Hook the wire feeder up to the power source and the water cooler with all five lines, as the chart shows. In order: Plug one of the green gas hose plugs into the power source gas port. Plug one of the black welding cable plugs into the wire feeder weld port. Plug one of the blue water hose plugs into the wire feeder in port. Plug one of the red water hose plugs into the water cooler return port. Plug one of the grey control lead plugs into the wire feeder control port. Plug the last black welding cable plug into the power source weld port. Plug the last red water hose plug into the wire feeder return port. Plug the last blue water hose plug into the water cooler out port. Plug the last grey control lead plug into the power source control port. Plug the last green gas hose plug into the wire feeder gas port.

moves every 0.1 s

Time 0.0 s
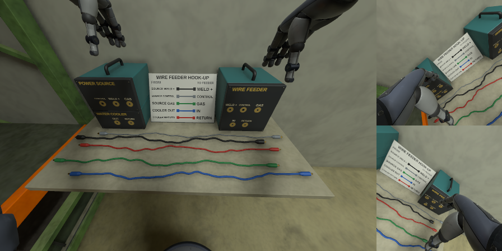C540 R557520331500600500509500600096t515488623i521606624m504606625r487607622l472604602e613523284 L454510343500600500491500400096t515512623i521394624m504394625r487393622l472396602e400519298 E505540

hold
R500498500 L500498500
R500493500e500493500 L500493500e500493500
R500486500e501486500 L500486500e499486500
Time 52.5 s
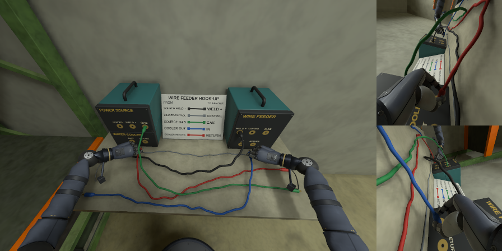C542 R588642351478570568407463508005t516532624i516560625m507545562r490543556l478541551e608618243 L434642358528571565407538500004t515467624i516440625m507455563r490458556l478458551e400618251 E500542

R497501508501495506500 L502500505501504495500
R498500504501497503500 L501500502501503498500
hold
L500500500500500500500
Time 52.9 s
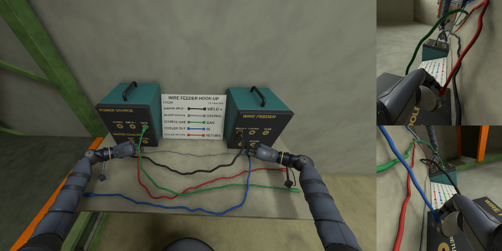C542 R587642353470568567410457503005t516532624i516560625m507545562r490543556l478541551e606618248 L435643359535568564409542505004t515467624i516440625m507455563r490458556l478458551e401619255 E500542

hold
hold
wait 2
Rt500513497
R500500501
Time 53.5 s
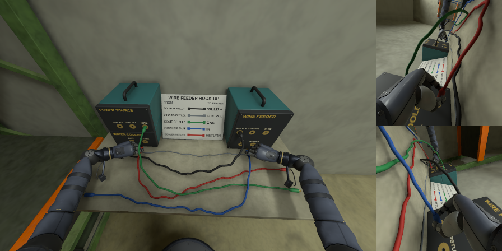C542 R587642353470568567410457503005t516532624i516560625m507545562r490543556l478541551e606618248 L435643359535568564409542504004t515467624i516440625m507455563r490458556l478458551e402619255 E500542

R499500502499499500500 L500500502
R498501505499498500500 L501500505
R496501509499496500500 L502500508
R494501512498495500500 L502501510
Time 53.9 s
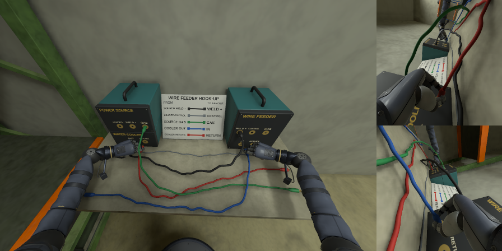C542 R585643356467569565410457500005t515532624i516560625m507545562r490543556l478541551e606618252 L435643362535568564409542504004t515467624i516440625m507455563r490458556l478458551e402618257 E500542

R494501513497495500500 L503501511
R495501511498495500500 L503500510
R496500508499496500500 L501500508
R497499505499498500500 L500500504500499500500
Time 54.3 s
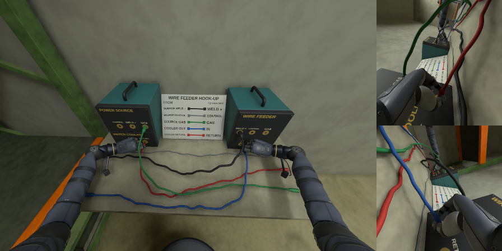C542 R583643360463570561410457495005t515532624i516560625m507545562r490543556l478541551e605615260 L436643366535568564409542504004t515467624i516440625m507455563r490458556l478458551e404618261 E500542

hold
L500499500
hold
hold
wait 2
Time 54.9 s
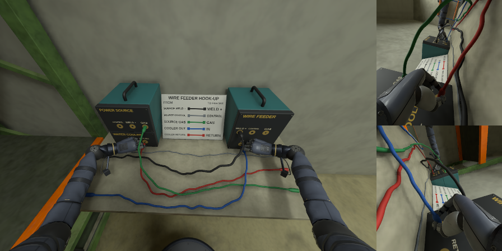C542 R583643361463571560410457495005t515532624i516560625m507545562r490543556l478541551e605615261 L436643366534568565409542504004t515467624i516440625m507455563r490458556l478458551e404618261 E500542

R500499499499501500500
R499499499497503500500 L501499500t505470487r500499499
R499499501497504499500 L501499502500500499500
R499500502498503499500 L501500504
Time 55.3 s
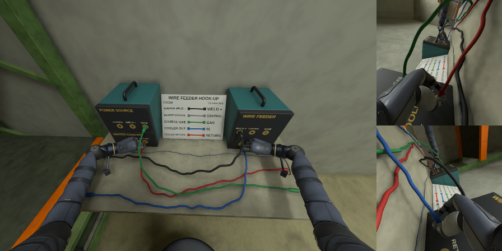C542 R583643361466573560409458500005t515532624i516560625m507545562r490543556l478541551e605615260 L437643367534568565410542504004t516467624i516440625m507455563r490457556l478458551e404618262 E500542

R500500505499502500500 L500500505
R500500506 L500500505
R500499505 L500500505
R500499504 L500500504
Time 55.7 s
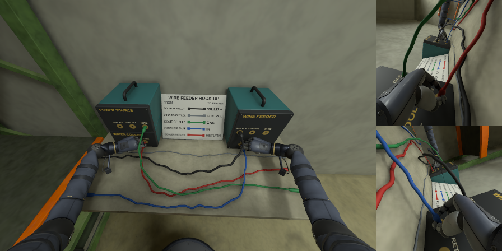C542 R583643363467573559409458502005t515532624i516560625m507545562r490543556l478541551e605615261 L437643369535568565410543504004t516467624i516440625m507455563r490457556l478458551e405618264 E500542

hold
Rt500515494i502486495
Rt501518493i503483494
Rt501521492i504480492
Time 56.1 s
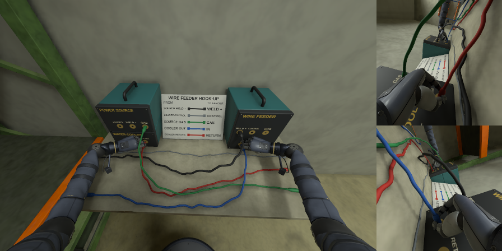C542 R583643364467573559409458502005t516532624i516559625m507545562r490543556l478541551e605615262 L437643369535568565410543504004t517467624i516440625m507455563r490457556l478458551e405618265 E500542

Rt501524491i504477491
Rt501521493i503479492
Rt501517494i500483493
Rt501520492i500480491
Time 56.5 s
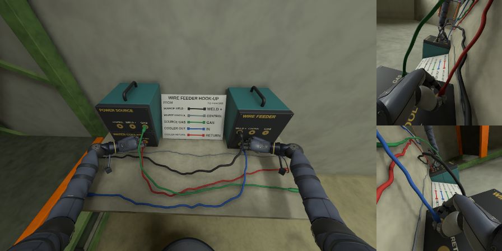C542 R583643364467573560409458502004t516533624i519559626m507545562r490543556l478541551e605615262 L437643369535568565410543504004t517467624i516441625m507455563r490457556l478458551e405618265 E500542

Rt502523491i502478490
Rt503524491i503476490
Rt502517494i502483493
Rt502519493i503481492 Lt502470487
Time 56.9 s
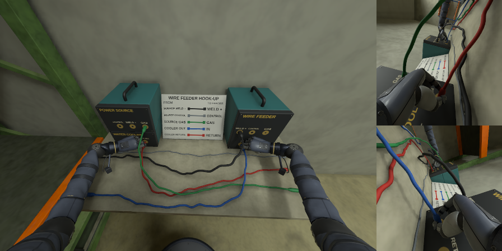C542 R583643364467573559409458502004t515533624i516559625m507545562r490543556l478541551e605615262 L437643369535568565410543504004t517467624i516440625m507455563r490457556l478458551e405617265 E500542

R501501503501499500500t503524491i505476490 L499501504500501500500
R501501507502498499500t503527489i505473488 L499501507501503500500t502469486i506530485
R502501510503497499500t503530487i506471486 L498501510502504501500
R502501511503496499500i506471485 L498502512502504501500
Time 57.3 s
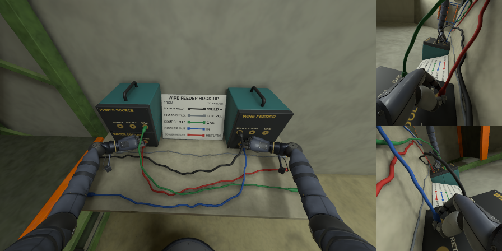C542 R583643365466572560409458499004t516533624i516559625m507545562r490543556l478541551e604614265 L437643371537567564410543507004t517467624i516441625m507455563r490457556l478458551e406616269 E500542

R502501511503497500500 L499501513502503500500
R502501513502499500500i506470485 L499501514
R502501514 L499502514501500500500
R502501514 L499503513t499470487
